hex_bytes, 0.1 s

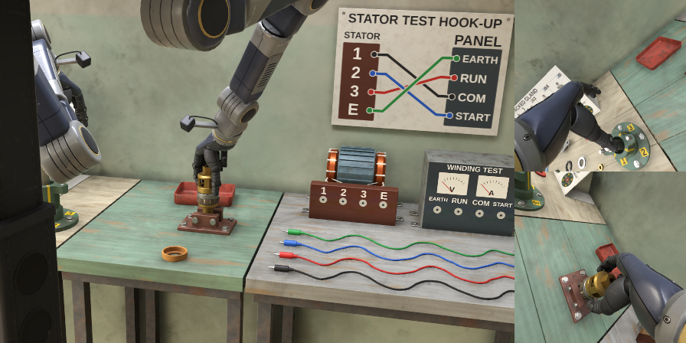R -99 443 1375, 0 100 1, -47 -1 88, 62, tips 15 8 124, 23 85 125, 6 85 125, -10 40 66, -21 39 59. L -422 327 1412, 0 100 0, -20 0 -98, 96, tips 15 12 123, 24 -105 124, 6 -106 125, -10 -40 66, -21 -39 59. Base. Camera 548, 1 28 96, 100 -3 0

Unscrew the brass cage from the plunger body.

8028058017FD8058985B8800800800800800800800800800800800800800800800800800800800800800000800800800800800800800800800800800800800800800800800800
